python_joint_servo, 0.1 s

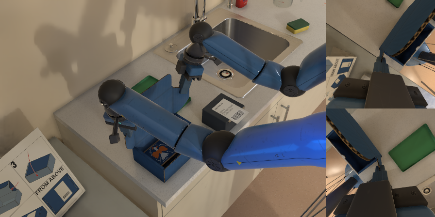R joints -6 28 88 11 -104 -40, 622 -115 185, 18 20 -96, 77 -64 1, 2. L joints -2 43 61 15 -100 -73, 685 140 185, 6 -26 -96, -98 -20 -1, 2. Torso joints 845. Base. Camera 189 737 1049, 37 -60 -71, -87 -49 -3
right.servo_j([-0.112, 0.490, 1.528, 0.184, -1.812, -0.705])
right.gripper.move(0.002)
left.servo_j([-0.032, 0.748, 1.072, 0.260, -1.741, -1.281])
left.gripper.move(0.002)
torso.move(0.845)
base.move(0.000, 0.000, 0.000)

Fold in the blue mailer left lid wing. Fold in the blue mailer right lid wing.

right.servo_j([-0.138, 0.463, 1.572, 0.141, -1.801, -0.528])
right.gripper.move(0.000)
left.servo_j([-0.040, 0.696, 1.168, 0.243, -1.742, -1.106])
left.gripper.move(0.000)
